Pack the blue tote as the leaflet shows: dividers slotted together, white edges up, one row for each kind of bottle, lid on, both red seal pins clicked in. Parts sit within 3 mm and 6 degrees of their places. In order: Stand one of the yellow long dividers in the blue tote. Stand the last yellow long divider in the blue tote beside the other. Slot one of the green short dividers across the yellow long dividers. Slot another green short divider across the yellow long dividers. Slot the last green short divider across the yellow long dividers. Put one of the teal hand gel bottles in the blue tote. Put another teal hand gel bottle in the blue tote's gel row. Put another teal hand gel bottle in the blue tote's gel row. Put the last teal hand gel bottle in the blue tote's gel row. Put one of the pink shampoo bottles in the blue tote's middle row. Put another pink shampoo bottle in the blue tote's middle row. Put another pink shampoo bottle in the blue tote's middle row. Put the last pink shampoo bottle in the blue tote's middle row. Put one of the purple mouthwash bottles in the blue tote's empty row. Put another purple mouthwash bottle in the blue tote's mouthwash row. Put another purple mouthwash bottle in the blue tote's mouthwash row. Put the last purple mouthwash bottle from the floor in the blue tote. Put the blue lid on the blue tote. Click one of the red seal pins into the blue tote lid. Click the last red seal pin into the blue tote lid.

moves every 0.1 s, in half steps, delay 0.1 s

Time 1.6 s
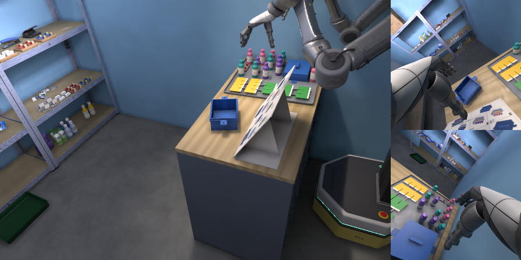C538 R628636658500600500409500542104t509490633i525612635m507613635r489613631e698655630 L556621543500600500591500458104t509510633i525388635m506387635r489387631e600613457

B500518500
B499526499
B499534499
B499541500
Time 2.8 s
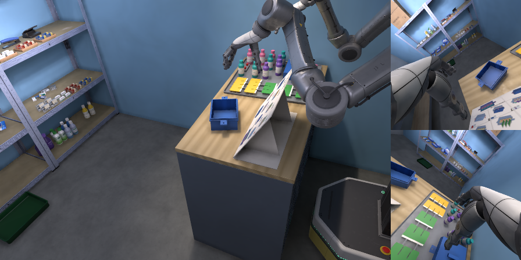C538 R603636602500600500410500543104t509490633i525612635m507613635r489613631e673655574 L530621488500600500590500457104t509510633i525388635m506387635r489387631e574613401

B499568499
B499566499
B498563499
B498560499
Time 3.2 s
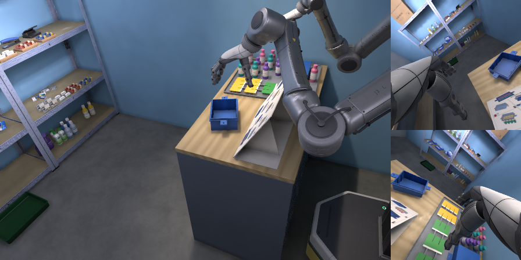C538 R591636576500600500410500543104t509490633i525612635m507613635r489613631e662655548 L518621462501600500590500457104t509510633i525388635m506387635r489387631e562613376

B499555499
B499550500
B499544500
B500537499
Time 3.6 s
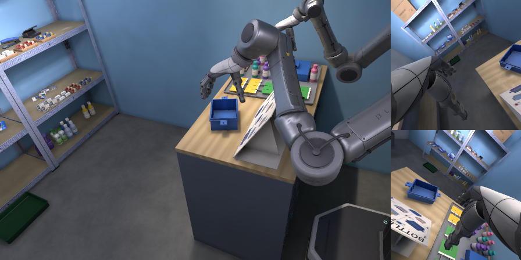C538 R582636556500600500410500543104t509490633i525612635m507613635r489613631e653655528 L509621442501600500590500457104t509510633i525388635m506387635r489387631e553613356

B500530499
B499523500
B499514500
B500506500
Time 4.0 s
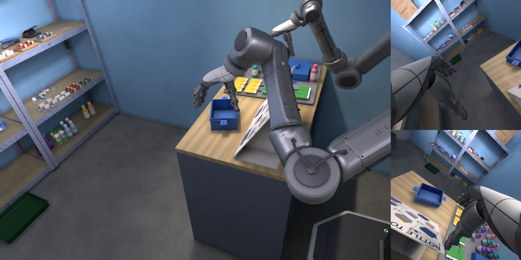C538 R578636547500600500410500544104t509490633i525612635m507613635r489613631e649655519 L505621433501600500590500456104t509510633i525388635m506387635r489387631e549613347

B500503498
B499505493
B498509486
B497513480
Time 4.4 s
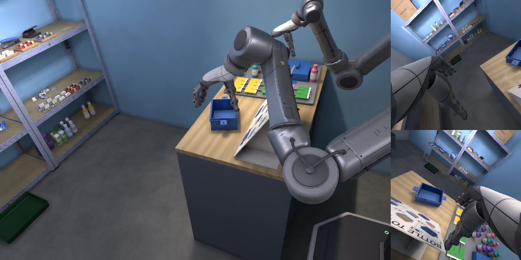C538 R581636548500600500411500545104t509490633i525612635m507613635r489613631e650655517 L505621435500600500589500455104t509510633i525388635m506387635r489387631e547613347

B495517475
B494521469
B494525464
B494529458
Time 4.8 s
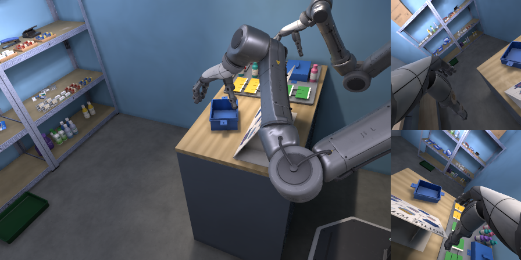C538 R591636546500600500415500553104t509490633i525612635m507613635r489613631e657655510 L505621441500600500585500447104t509510633i525388635m506387635r489387631e539613350

B493533453
B492536448
B491539444
B491542439
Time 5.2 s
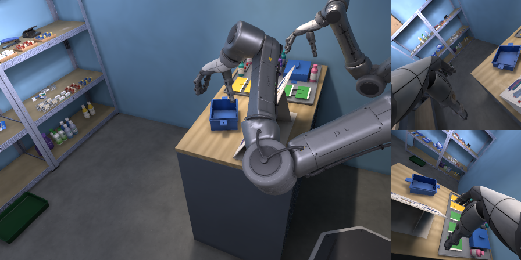C538 R607636543500600500424500566104t509490633i525612635m507613635r489613631e667655497 L506621452500600500576499435104t509510633i525388635m506387635r489387631e526613357

B491545435
B490548432
B490551428
B490552425
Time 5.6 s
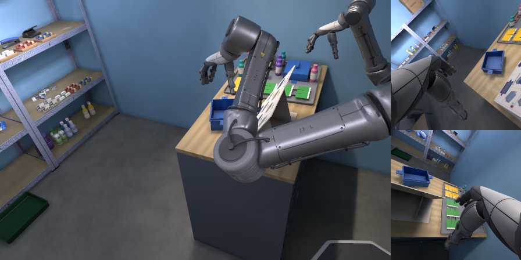C538 R628636534500600500439500580104t509490633i525612635m507613635r489613631e677655477 L511621466500600500561500421104t509510633i525388635m506387635r489387631e510613369

B489554422
B489556419
B489558417
B489559416
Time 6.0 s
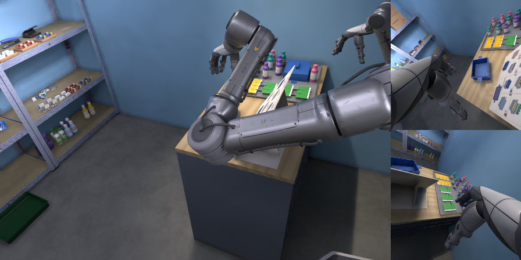C538 R649636519500600500460500592104t509490633i525612635m507613635r489613631e684655452 L520621481500600500540500408104t509510633i525388635m506387635r489387631e496613387

B488559415
B488560414
B489561414
B489561413
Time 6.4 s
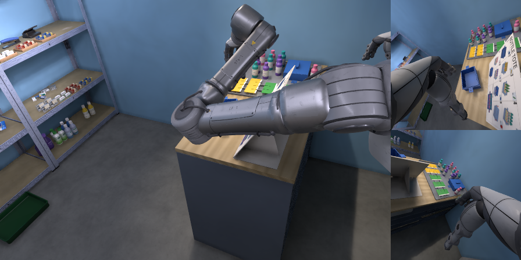C538 R667636497500600500485500599104t509490633i525612635m507613635r489613631e684655424 L532621493500600500515500401104t509510633i525388635m506387635r489387631e485613409

B489560414
B489559415
B489559416
B489558417
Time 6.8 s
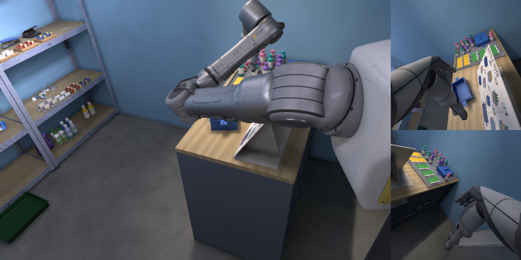C538 R679636472500600500511500599104t509490633i525612635m507613635r489613631e677655397 L548621503500600499489499401104t509510633i525388635m506387635r489387631e481613433

B489556420
B489554422
B489552425
B490550428
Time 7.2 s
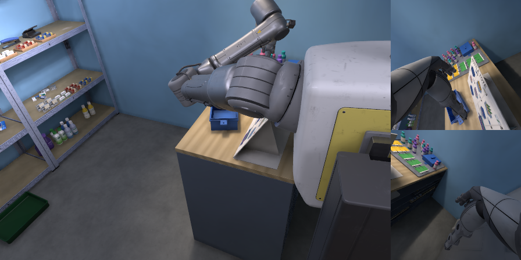C538 R685636447500600500534500594104t509490633i525612635m507613635r489613631e664655374 L564621508500600499466500406104t509510633i525388635m506387635r489387631e483613455

B490548431
B491545435
B491542440
B492539444
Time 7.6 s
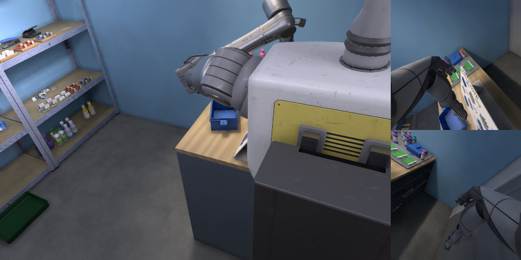C538 R684636426500600500551500586104t509490633i525612635m507613635r489613631e650655358 L577621509500600499449500414104t509510633i525388635m506387635r489387631e488613473

B492536448
B493532454
B493529459
B494525464
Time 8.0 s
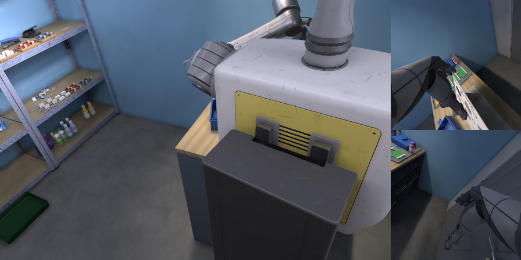C538 R681636410500600500563500578104t509490633i525612635m507613635r489613631e638655348 L588621508500600500437500422104t509510633i525388635m506387635r489387631e494613486

B495521469
B496517475
B497513481
B498509487
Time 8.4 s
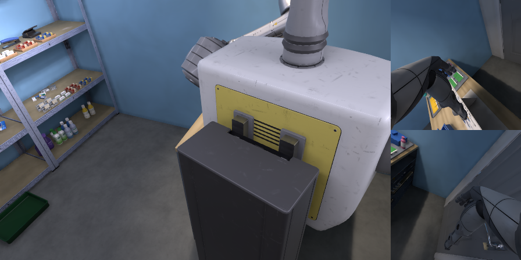C538 R679636402500600500569500572104t509490633i525612635m507613635r489613631e631655344 L593621507500600500431500428104t509510633i525388635m506387635r489387631e498613492

B499505493
hold
hold
hold
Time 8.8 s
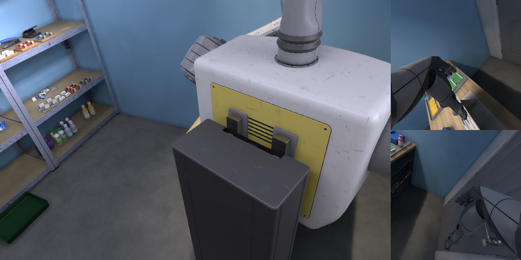C538 R679636401500600500570500571104t509490633i525612635m507613635r489613631e630655343 L594621507500600500430500428104t509510633i525388635m506387635r489387631e498613493

B499503500
B497508499
B494514499
B492521499
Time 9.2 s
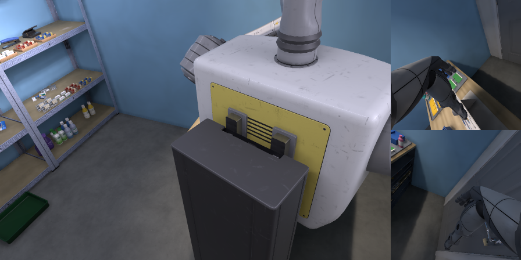C538 R676636402500600500570500571104t509490633i525612635m507613635r489613631e627655344 L592621508499600500430499429104t509510633i525388635m506387635r489387631e495613494

B490527499
B487532499
B485538499
B483543498
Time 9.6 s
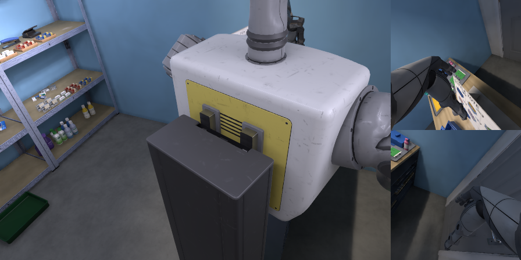C538 R663636407500600500570500571104t509490633i525612635m507613635r489613631e613655350 L579621513500600500430500429104t509510633i525388635m506387635r489387631e482613500

B482548498
B480552498
B478556498
B477560498
